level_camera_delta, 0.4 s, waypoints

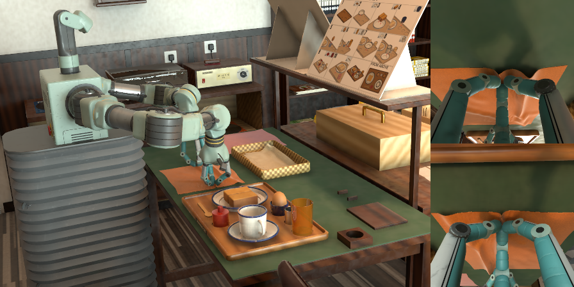R -48 690 1784, -8 97 24, -97 -12 19, 0, tips 0 -10 142, 6 5 141, -5 3 141. L -106 688 1974, 9 97 -24, 67 12 73, 4, tips 0 11 143, 10 -6 142, -6 -4 142. Base. Camera 702, -2 30 95, 100 6 0

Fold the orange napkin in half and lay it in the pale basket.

R500503499501500501507t500496503i504501503m496502503 L499504499500500501503t500500501i502499502m499499501 B500500500
